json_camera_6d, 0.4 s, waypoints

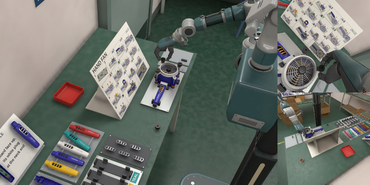R 134 -185 1726, -5 70 72, -100 -9 3, 29, tips 14 25 125, 24 69 125, 6 68 125, -10 40 66, -21 40 59. Base. Camera 1963, 5 -69 -72
{"arm": {"position": [0.134, -0.185, 1.726], "rotation": [-0.083, 0.713, -0.696, -0.996, -0.091, 0.025], "gripper": 0.029, "thumb": [0.014, 0.025, 0.125], "index": [0.024, 0.069, 0.125], "middle": [0.006, 0.068, 0.125], "ring": [-0.010, 0.040, 0.066], "little": [-0.021, 0.040, 0.059]}, "base": [0.000, 0.000, 0.000]}

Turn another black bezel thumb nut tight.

{"arm": {"position": [0.134, -0.185, 1.726], "rotation": [0.376, 0.677, -0.633, -0.925, 0.237, -0.295], "gripper": 0.029, "thumb": [0.015, 0.025, 0.125], "index": [0.024, 0.068, 0.126], "middle": [0.006, 0.068, 0.125], "ring": [-0.010, 0.041, 0.065], "little": [-0.021, 0.040, 0.059]}, "base": [0.000, 0.001, 0.000]}
